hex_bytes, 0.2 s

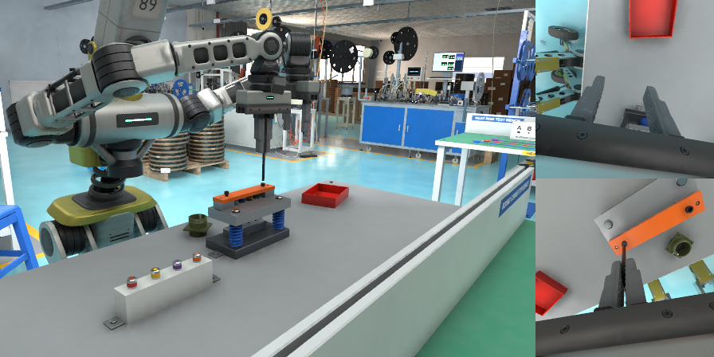R -8 143 876, 0 100 0, -84 0 -54, 5. L 78 121 1092, 0 100 0, 76 0 -65, 50. Base. Camera 1143, 1 24 97, 100 -2 0

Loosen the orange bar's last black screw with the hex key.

8117EC80D8027FCDB4FFF8008008008008008008C4800800800
